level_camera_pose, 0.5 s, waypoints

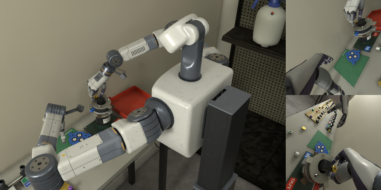R -238 1051 1364, -11 98 14, -78 0 -62, 14, tips 15 26 124, 15 68 125, 6 43 74, -10 40 66, -21 39 59. L -371 1036 1095, 0 100 0, 43 0 -90, 96, tips 15 12 123, 21 -106 124, 4 -106 125, -13 -107 122, -28 -104 102. Base. Camera 1227, -1 61 80, 100 1 0
R441763591489598514422500438014t500500500i500500500m500500500r500500500l500500500 L407759524500600500543500410096t500500500i500500500m500500500r500500500l500500500 B500500500

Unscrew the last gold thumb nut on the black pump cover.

R435763593489598514422500438005t500501500
